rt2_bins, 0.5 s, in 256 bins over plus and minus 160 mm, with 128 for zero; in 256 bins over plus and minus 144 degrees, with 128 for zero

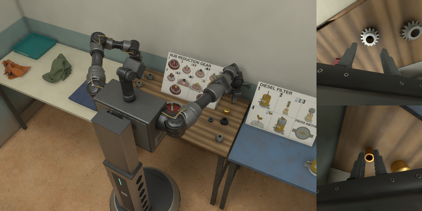R 687 -368 36, 0 0 -100, -74 -67 0, 20. L 513 310 87, 0 -1 -100, 81 -59 0, 54. Base. Camera -710 -721 1565, 54 39 -75, 52 -85 -6

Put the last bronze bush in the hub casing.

0 128 128 128 128 128 128 255 129 132 120 128 128 128 131 128 128 128
